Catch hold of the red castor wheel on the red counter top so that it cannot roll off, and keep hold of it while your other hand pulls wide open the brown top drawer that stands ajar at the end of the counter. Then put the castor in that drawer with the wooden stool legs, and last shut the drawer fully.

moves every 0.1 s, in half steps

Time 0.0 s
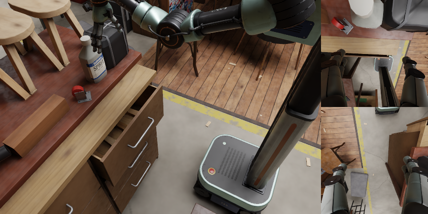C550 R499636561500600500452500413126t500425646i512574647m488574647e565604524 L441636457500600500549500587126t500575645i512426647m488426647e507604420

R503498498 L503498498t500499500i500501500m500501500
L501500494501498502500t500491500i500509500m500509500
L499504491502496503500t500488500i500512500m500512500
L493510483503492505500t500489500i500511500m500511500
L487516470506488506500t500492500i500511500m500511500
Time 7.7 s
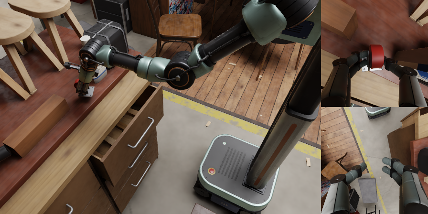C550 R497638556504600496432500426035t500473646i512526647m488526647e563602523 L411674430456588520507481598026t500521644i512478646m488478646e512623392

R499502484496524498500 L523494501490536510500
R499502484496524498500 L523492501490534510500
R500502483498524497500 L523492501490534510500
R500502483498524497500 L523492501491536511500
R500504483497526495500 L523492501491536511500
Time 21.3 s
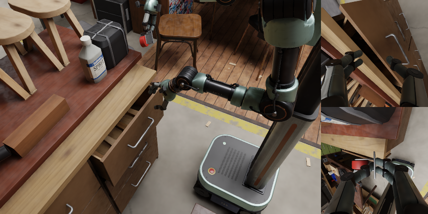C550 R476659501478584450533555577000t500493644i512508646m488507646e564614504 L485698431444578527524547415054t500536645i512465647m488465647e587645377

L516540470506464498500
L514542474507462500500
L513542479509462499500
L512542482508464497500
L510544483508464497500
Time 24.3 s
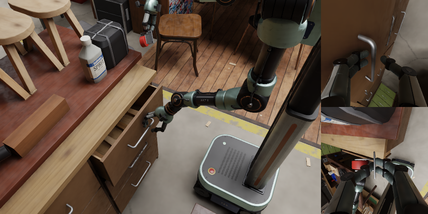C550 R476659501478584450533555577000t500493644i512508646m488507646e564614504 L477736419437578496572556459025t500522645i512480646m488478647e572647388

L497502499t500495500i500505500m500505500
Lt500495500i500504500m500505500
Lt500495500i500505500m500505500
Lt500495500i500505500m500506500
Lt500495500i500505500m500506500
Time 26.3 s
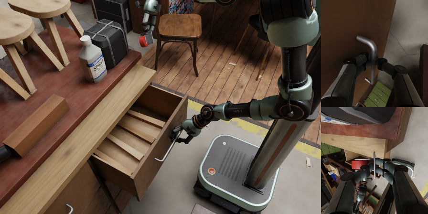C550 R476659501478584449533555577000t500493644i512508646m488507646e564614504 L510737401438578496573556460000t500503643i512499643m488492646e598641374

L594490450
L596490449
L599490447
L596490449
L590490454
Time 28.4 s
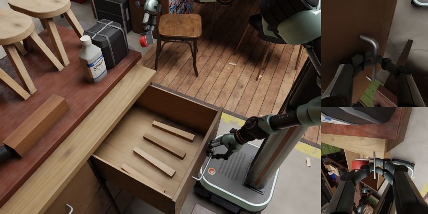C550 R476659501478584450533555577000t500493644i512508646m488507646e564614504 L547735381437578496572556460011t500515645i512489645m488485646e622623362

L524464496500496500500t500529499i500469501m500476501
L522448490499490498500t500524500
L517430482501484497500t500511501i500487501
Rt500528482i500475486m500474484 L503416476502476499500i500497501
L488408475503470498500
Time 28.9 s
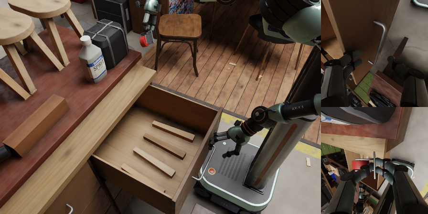C550 R476659501478584449533555577000t500493644i512508646m488507646e564614504 L551719377440579488578555470059t500539645i512462647m488464647e631612361

L468412488504470495500i500501500
L451418506507472493500
L438430530512474489500
L432446549517480486500
L430460564522488485500
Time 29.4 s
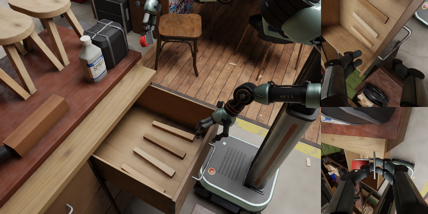C550 R476659502478584450533555577000t500493644i512508646m488507646e564614504 L535699383452586484588548497058t500539645i512463647m488463647e629614360

L433472572523492484500
L436478577523496484500
L437482581523500484500
L438482583523504484500
L441480584522504483500
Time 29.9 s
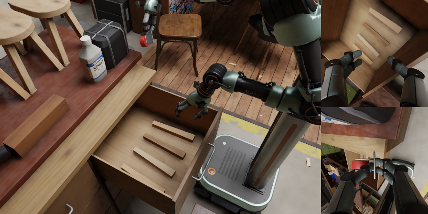C550 R476659501478584450533555577000t500493644i512508646m488507646e564614504 L518694405466594503594534506058t500539645i512463647m488463647e610633365

L441478584522506483500
L439476585522508483500
L440472582521508481500
L440468579519508482500
L438462580519508482500
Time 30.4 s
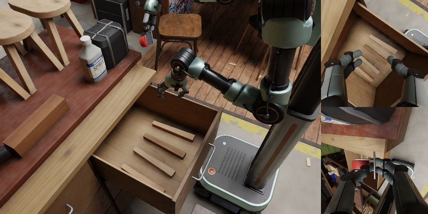C550 R476659501478584450533555577000t500493644i512508646m488507646e564614504 L501687429484596523599516504058t500539645i512463647m488463647e581646375

L439460578518508480500
L440454575518508480500
L442450571518506480500
L443444570517506479500
L443438570519508478500
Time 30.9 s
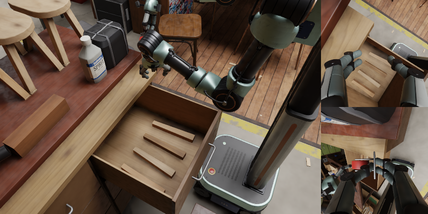C550 R476659501478584450533555577000t500493644i512508646m488507646e564614504 L486675447502593537600498499058t500539645i512463647m488463647e551645388

L445436569519508478500
L448436566519506478500
L453432566518504476500
L456430566519504475500
L462434565520502477500
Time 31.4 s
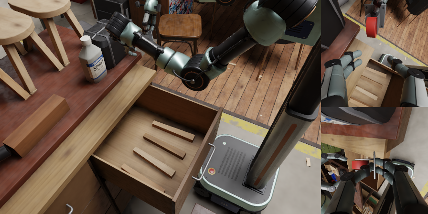C550 R476659501478584450533555577000t500493644i512508646m488507646e564615504 L472658466525582551597476491058t500539645i512463647m488463647e526633401

L467440558519502478500
L478452546515500483500
L489468529509500489500
L496484515506500494500
hold
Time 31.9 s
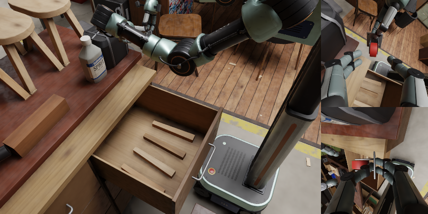C550 R476659501478584450533555577000t500493644i512508646m488507646e564615504 L467647477537571559592463487058t500539645i512463647m488463647e515622407

hold
Lt500499500i500501500m500501500
L505500504t500495500i500505500m500505500
L507506510
L511516517503502501500t500495500i500505500m500505500
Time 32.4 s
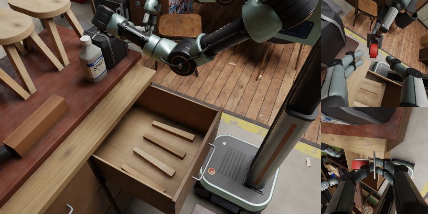C550 R476659501478584450533555577000t500493644i512508646m488507646e564615504 L467649479537571560592464487050t500534646i512467647m488467647e516622408

L516522523504502499500t500495500i500505500m500505500
L519530531504502499500t500495500i500505500m500505500
L521532534504502499500t500495500i500505500m500505500
L520530533504502499500t500495500i500505500m500505500
L517526529503502501500t500495500i500505500m500505500
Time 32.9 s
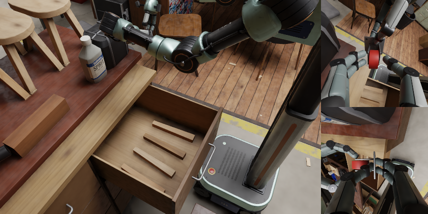C550 R476659501478584450533555577000t500493644i512508646m488507646e564615504 L471656486539569562591463483038t500528646i512473647m488473647e519623412

L513516520503502501500t500495500i500505500m500505500
L510508510t500495500i500505500m500505500
L505504504t500495500i500505500m500505500
Lt500499500i500501500m500501500
L504498499t500487495i500510497m500510497
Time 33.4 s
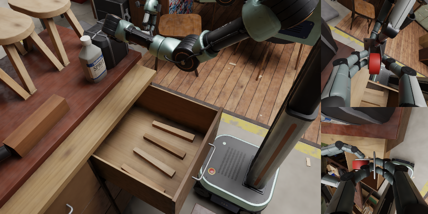C550 R476659502478584450533555577000t500493644i512508646m488507646e564615504 L472659489539568562591463482028t500523646i512478647m488478647e520623414

Lt500474488i500519492m500520492
Lt500467482i500527488m500527488
hold
Lt500468483
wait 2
L504496499
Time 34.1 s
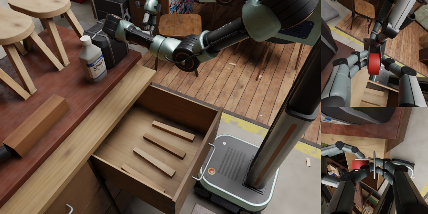C550 R476659501478584450533555577000t500493644i512508646m488507646e564615504 L472659489539568562591464482024t500520644i512479646m488479646e520623414

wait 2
Rt500522488i500480490m500480489
Rt500508496i500493497m500493497
Rt500499500i500501500m500501500
Rt500498500i500502500m500502500
Rt500497500i500503500m500503500
Rt500497500i500504500m500503500
Rt500488500i500512500m500512500
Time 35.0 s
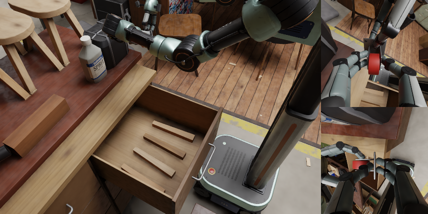C550 R476659501478583449533555577005t500489645i512512646m488511646e564615504 L473659489539568562591463482024t500520644i512479646m488479646e520623414

hold
Ri500507500
Rt500496500i500503500
R504498499 L502498496
L500506493
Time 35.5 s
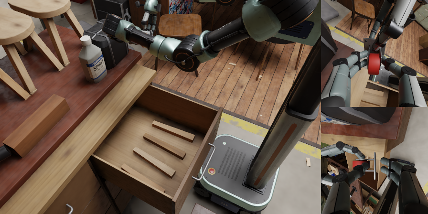C550 R476659501478583449533555577027t500477645i512522647m488522646e564615504 L473659489539568562591463482024t500520644i512479646m488479646e520623414

L500516486
L503530472497498499500
L506542455493496497500
L519546439487494495500
L531544428481490493500
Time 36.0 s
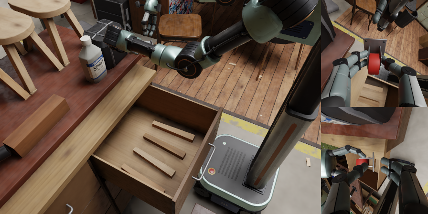C550 R476659502478583449533555577028t500477645i512522647m488522646e564615504 L473667482539569560591461485024t500520644i512479646m488479646e522628408

L544542419476486492500
L550538420473484492500
L551540422471482493500
L550544425471480496500
L552548426471478496500
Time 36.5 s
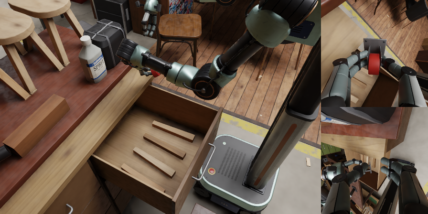C550 R476659501478583449533555577028t500477645i512522647m488522646e564615504 L484680460536580548589455509024t500520644i512479646m488479646e536639394

L551550429471478496500
L551554432472478497500
L551558436473478499500
L551560439473476499500
L551560444473476499500
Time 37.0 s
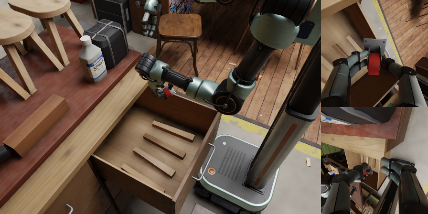C550 R476659501478583449533555577028t500477645i512522647m488522646e564614504 L499697440528591531582461542024t500520644i512479646m488479646e552645384

L554564444473476499500
L552564445474476501500
L553566447475478502500t500469484i500527488m500527488
L556568447472478502500
L559568448472476502500
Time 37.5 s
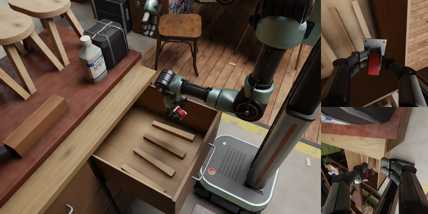C550 R476659501478583449533555577028t500477645i512522647m488522646e564614504 L513716424523597513569475567024t500520644i512479646m488479646e569647379

L557566449475476502500
L560566450475476502500
L560564450476478504500
L556558455478480503500
L547550463481482503500
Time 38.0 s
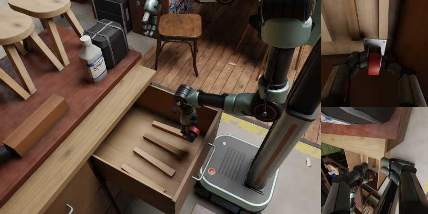C550 R476659501478583449533555577028t500477645i512522647m488522646e564614504 L528734410520598495553493584024t500520644i512479646m488479646e581646378

L533534473486488505500
L522520483492492503500
L510506493
hold
hold
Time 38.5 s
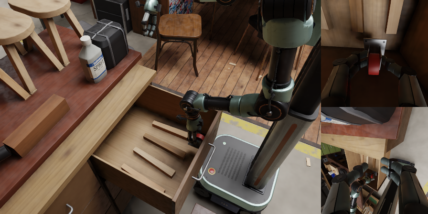C550 R476659501478583449533555577028t500477645i512522647m488522646e564614504 L533739406518598490548500588024t500520644i512479646m488479646e584646378

hold
L503498501
L501498502
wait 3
L502506499501502502500
L502516499501506504500
L501530494502514506500
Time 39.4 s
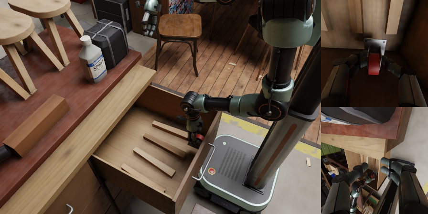C550 R476659501478583449533555577028t500477645i512522647m488522646e564614504 L533741406518598490549500587024t500520644i512479646m488479646e584646378

L501542494503520508500
L500550493503518508500
L501554494504516507500
L501548494
L502538499499504503500
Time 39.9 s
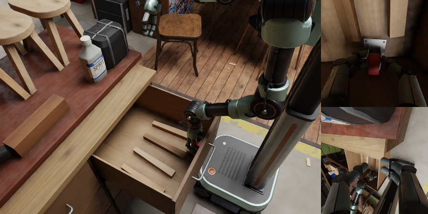C550 R476659501478583449533555577028t500477645i512522647m488522646e564614504 L532755405511599491561501579024t500520644i512479646m488479646e580646380

L503528501
L503520501501500502500
L502510499
L502504499
L503504498
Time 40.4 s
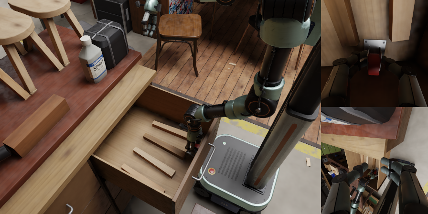C550 R476659502478583449533555577028t500477645i512522647m488522646e564614504 L532760405510599491562501579024t500520644i512479646m488479646e577647382

hold
hold
L502498499
hold
hold
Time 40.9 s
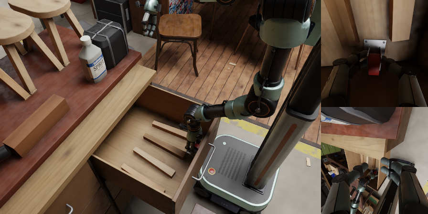C550 R476659501478583449533555577028t500477645i512522647m488522646e564614504 L532760405510599491562501579024t500521644i512479646m488479646e577647382

hold
L502498499500500500500
hold
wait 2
Lt500478491i500520493m500519493
Lt500493498i500506498m500506498
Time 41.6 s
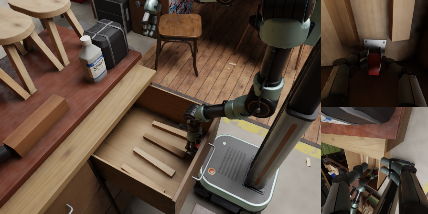C550 R476659501478583449533555577028t500477645i512522647m488522646e564614504 L532760405510599491562501579025t500521645i512479646m488479646e577647382

Lt500501500i500499500m500499500
Lt500502500i500498500m500498500
Lt500503500i500497500m500497500
Lt500504500i500496500m500496500
Lt500508500i500493500m500493500
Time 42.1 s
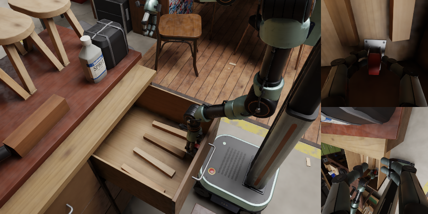C550 R476659501478583449533555577028t500477645i512522647m488522646e564614504 L532760405510599491562501579035t500526645i512474647m488474646e577647382

hold
hold
hold
hold
L503490501
L502474499
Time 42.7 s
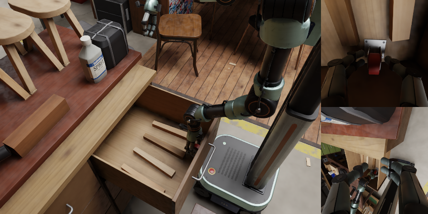C550 R476659501478583449533555577028t500477645i512522647m488522646e564614504 L532759405510599491562501579045t500532645i512469647m488470646e577647382

L500450500499500503500
L500428500502500506500
L497408499505498511500
L496396498506496515500
L496394493509496520500
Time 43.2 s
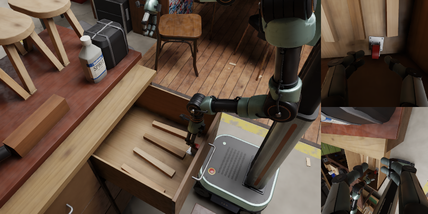C550 R476659501478583449533555577028t500477645i512522647m488522646e564614504 L531739405502600493561504579045t500532645i512469647m488470646e591643374

L497392492511498524500
L502394489511498524500
L509396484513498523500
L524406474515498522500
L537416465513498520500
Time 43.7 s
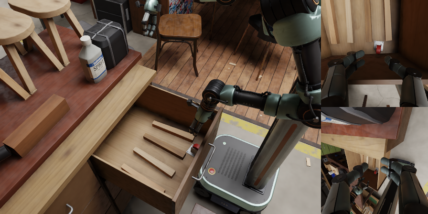C550 R476659502478583449533555577028t500477645i512522647m488522646e564614504 L532711401481598505558507581045t500532645i512469647m488470646e609632360

L556436457512496514500
L568462451511494509500
L573498448511492505500
L567528452508492502500
L550554464507492500500
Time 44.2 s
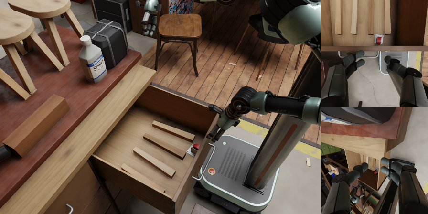C550 R476659501478583449533555577028t500477645i512522647m488522646e564614504 L548705389473596513552503585045t500532645i512469647m488470646e620610341

L529566478507492500500
L506562494
L487550506503498501500
L469532519
L455516526
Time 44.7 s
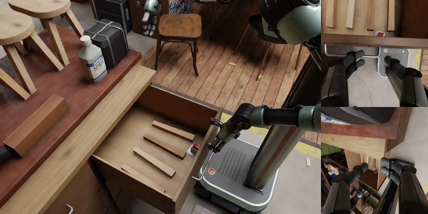C550 R476659501478583449533555577028t500477645i512522647m488522646e564614504 L548720388473595516549500587045t500532645i512469647m488470646e617616344

L439504534499500503500
L422498546503500508500
L411498551506500508500t500500501i500498501
L408496553506500508500
L405496552504502509500
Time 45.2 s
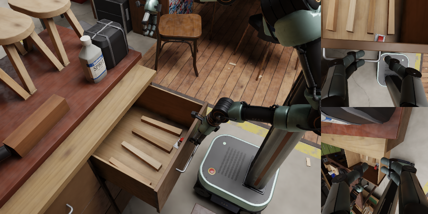C550 R476659501478583449533555577028t500477645i512522647m488522646e564614504 L528721399469593517548500588045t500532646i512470646m488470646e607629352

L403496553504502509500
L407496551504502509500
L408496553504500509500i500498500
L406494554505500511500
L405494552505502511500
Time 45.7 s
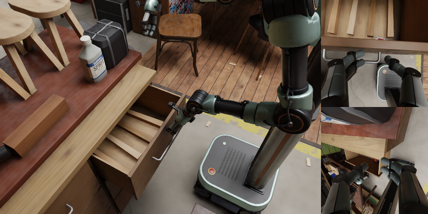C550 R476659501478583449533555577028t500477645i512522647m488522646e564614504 L506721411463591520548500588045t500532646i512469647m488470646e591641363

L405494552504502509500i500498500
L403496553506500508500
L408496553506500508500
L413494549504502509500i500498501
L423494543503502508500
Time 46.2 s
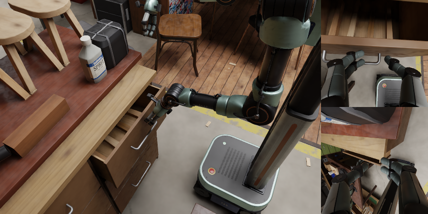C550 R476659501478583449533555577028t500477645i512522647m488522646e564614504 L481721425456587524548499588046t500532646i512469646m488470646e572647376

L435494537502500506500
L451496528
L467496520
L481496511
L490498507
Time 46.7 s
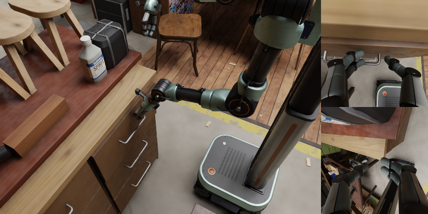C550 R476659501478583449533555577028t500477645i512522647m488522646e564614504 L466721433454585525548500588046t500532646i512468647m488470646e561647383

L497498502
hold
L500498500i500500499
hold
Li500501500
L498498501
L495498503
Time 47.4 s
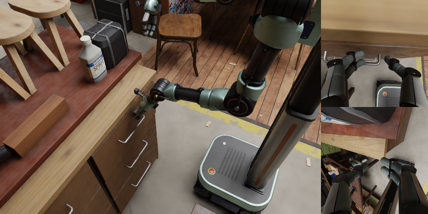C550 R476659501478583449533555577028t500477645i512522647m488522646e564614504 L466721433454585525548500588046t500532646i512468646m488470646e560647384

L493498504
L494498506
L496498505
L495498503
L495498503
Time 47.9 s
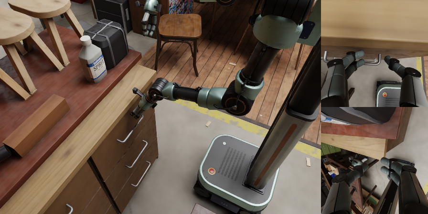C550 R476659501478583449533555577028t500477645i512522647m488522646e564614504 L464721434454585525548500588046t500532646i512469646m488470646e559646385

L493498504
L493498507
L491498508
L501498502
hold
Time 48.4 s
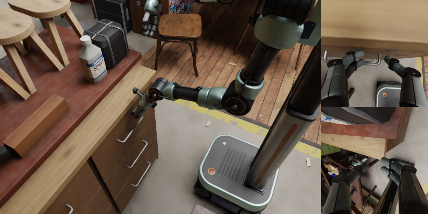C550 R476659501478583449533555577028t500477645i512522647m488522646e564614504 L464721434453585525548500588046t500532646i512469646m488470646e558646385

Li500501501
hold
hold
hold
L506494498
